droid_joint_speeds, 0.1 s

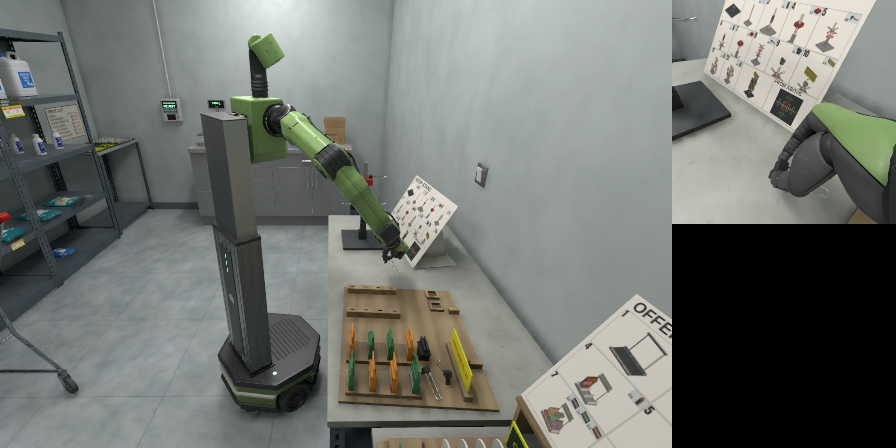R joints -53 76 72 34 96, 269 -532 932, 4 41 -91, 99 -11 -1, 5, tips 15 32 124, 16 60 125, 7 45 62, -10 43 56. Torso joints 859. Base. Camera -582 -1279 1579, 57 71 -42, 79 -62 1

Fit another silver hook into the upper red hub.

[0.01, 0.10, 0.00, 0.08, -0.07, 1.00, 0.000, 0.000, 0.000, 0.000, 0.000, 0.000, 0.000, 0.000, 0.000, 0.000, 0.000, 0.000, 0.001, 0.000, 0.000, 0.00]
